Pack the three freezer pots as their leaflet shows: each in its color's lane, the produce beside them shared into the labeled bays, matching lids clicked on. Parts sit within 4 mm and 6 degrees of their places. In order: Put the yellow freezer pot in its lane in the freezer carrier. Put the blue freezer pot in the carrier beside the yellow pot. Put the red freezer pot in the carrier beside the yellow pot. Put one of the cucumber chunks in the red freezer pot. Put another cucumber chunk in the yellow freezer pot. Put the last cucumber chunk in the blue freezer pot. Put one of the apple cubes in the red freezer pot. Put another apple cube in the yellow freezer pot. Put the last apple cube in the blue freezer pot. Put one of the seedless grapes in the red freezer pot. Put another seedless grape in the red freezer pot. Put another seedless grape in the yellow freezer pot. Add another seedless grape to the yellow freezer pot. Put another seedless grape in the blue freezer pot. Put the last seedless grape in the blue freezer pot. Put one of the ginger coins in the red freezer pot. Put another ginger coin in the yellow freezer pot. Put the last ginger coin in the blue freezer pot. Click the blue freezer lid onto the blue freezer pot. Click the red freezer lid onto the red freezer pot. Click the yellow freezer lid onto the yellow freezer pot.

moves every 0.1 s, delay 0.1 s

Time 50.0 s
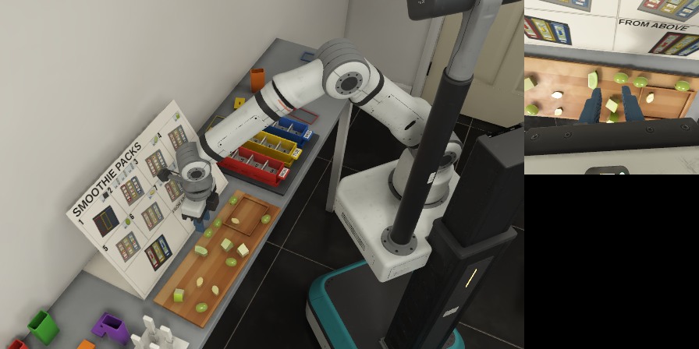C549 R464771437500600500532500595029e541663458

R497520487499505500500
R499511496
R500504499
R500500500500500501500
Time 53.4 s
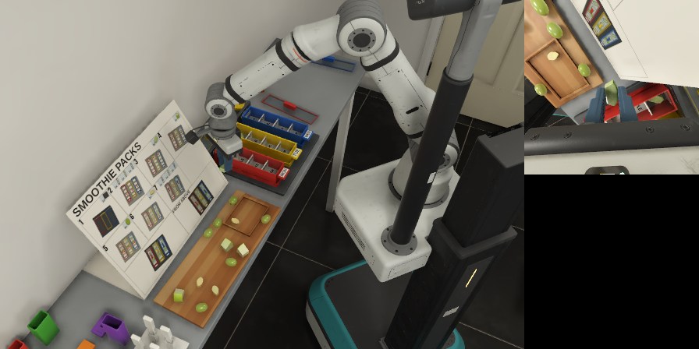C549 R478765487500600500436500577018e553651481

R516500558501464500500
R515499557501464500500
R516500557501464500500
R516500557501464500500
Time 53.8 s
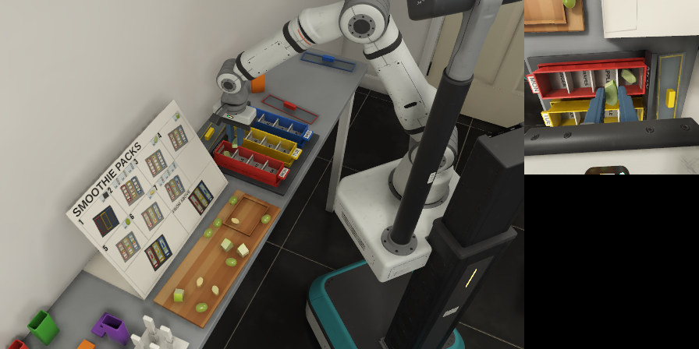C549 R484765511500600500407500536018e556650491

R516502557500465500500
R515504557500466500500
R515509556501471500500
R514513552501478500500
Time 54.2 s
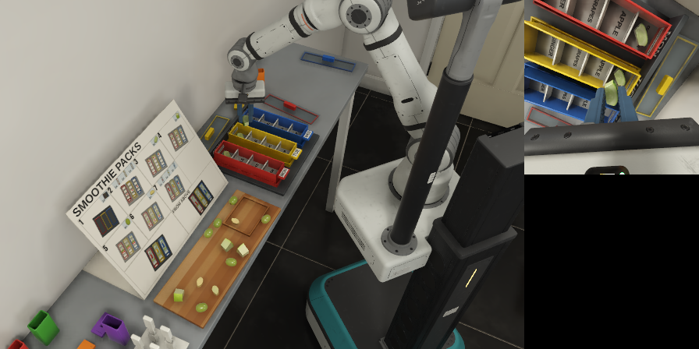C549 R490766534500600499401500488018e558652502

R511515538501487500500
R507515523
R502509509501498500500
R501504503
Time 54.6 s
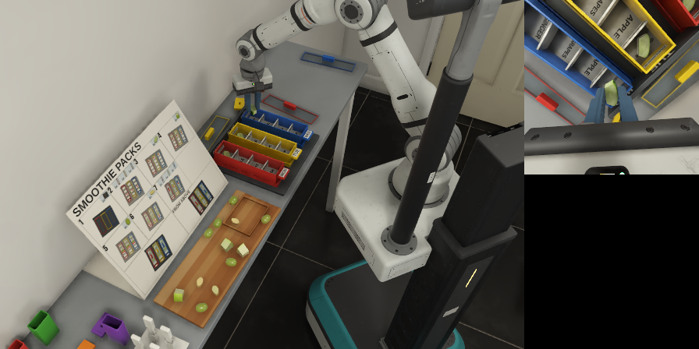C549 R495772551500600500406500467018e557656510

R500500500
hold
hold
hold
R500505499
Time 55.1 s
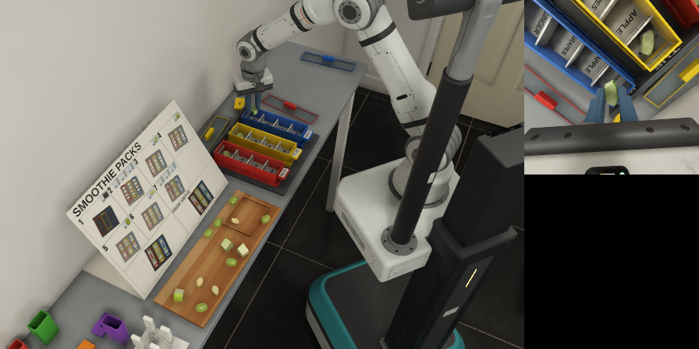C549 R495773551500600500406500466018e557656511

R500511499
R500519499
R500523500
R500522500
